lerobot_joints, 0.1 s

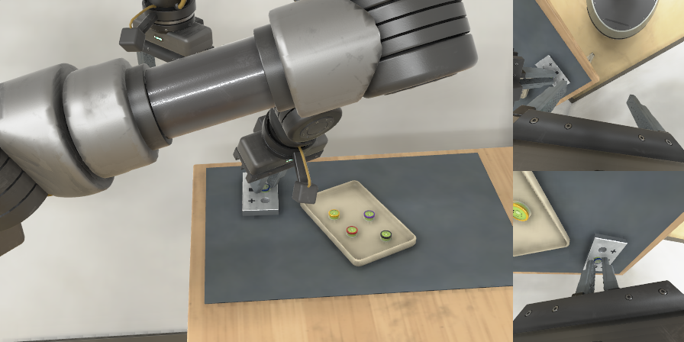R joints -64 135 41 122 -25 2 87, 480 -213 25, 16 48 -87, -95 30 0, 14. L joints 126 -15 -118 92 -51 33 -160, 449 -84 122, 0 0 -100, 0 100 0, 110. Torso joints 620. Camera -181 -838 693, 58 57 -58, 68 -74 -4
{"right_j1.pos": -64.3, "right_j2.pos": 134.9, "right_j3.pos": 41.1, "right_j4.pos": 121.5, "right_j5.pos": -25.5, "right_j6.pos": 2.1, "right_j7.pos": 87.2, "right_grip.pos": 13, "left_j1.pos": 125.5, "left_j2.pos": -14.9, "left_j3.pos": -117.6, "left_j4.pos": 91.6, "left_j5.pos": -51.2, "left_j6.pos": 33.2, "left_j7.pos": -160.4, "left_grip.pos": 100, "t1.pos": 620.0}

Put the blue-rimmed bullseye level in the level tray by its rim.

{"right_j1.pos": -63.3, "right_j2.pos": 134.8, "right_j3.pos": 41.2, "right_j4.pos": 121.8, "right_j5.pos": -25.9, "right_j6.pos": 2.6, "right_j7.pos": 87.7, "right_grip.pos": 9, "left_j1.pos": 125.5, "left_j2.pos": -14.9, "left_j3.pos": -117.6, "left_j4.pos": 91.6, "left_j5.pos": -51.2, "left_j6.pos": 33.2, "left_j7.pos": -160.4, "left_grip.pos": 100, "t1.pos": 620.0}
